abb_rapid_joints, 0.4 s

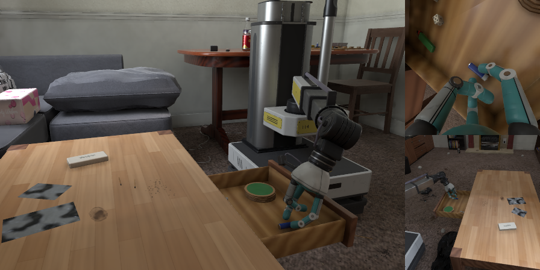R joints 28 132 132 -26 -78 -113, 667 -450 31, -2 -48 -88, 3 88 -48, 31, tips 0 28 102, 18 11 147, -18 11 147. Torso joints 123. Camera 1220 -833 451, -92 27 -30, 28 96 -1
MoveAbsJ [28.1,131.8,132.4,-26.3,-77.9,-113.0], vmax, fine, tool0;
g_MoveTo 30.5;
Set_thumb [0.0,27.9,102.2];
Set_index [18.2,10.6,146.7];
Set_middle [-17.9,10.6,146.6];
Set_torso [123.0];

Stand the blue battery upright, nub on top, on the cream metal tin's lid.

MoveAbsJ [29.4,134.8,135.4,-21.8,-78.9,-115.3], vmax, fine, tool0;
g_MoveTo 30.7;
Set_index [18.6,10.6,146.6];
Set_middle [-17.8,10.6,146.6];
